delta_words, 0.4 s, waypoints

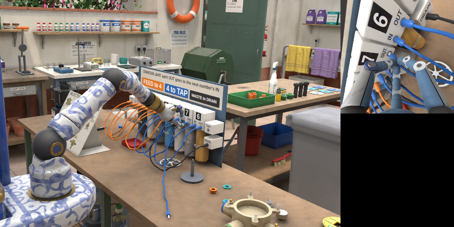R 76 528 1774, 69 59 41, -51 81 -30, 3, tips 0 -9 144, 9 3 147, -9 3 146. Base. Camera 741, 1 26 97, 100 -4 0

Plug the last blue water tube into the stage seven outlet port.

R right 14 up 1 away 8 tipaway 0 close 3t500500500i492497496m507498497 B500500500
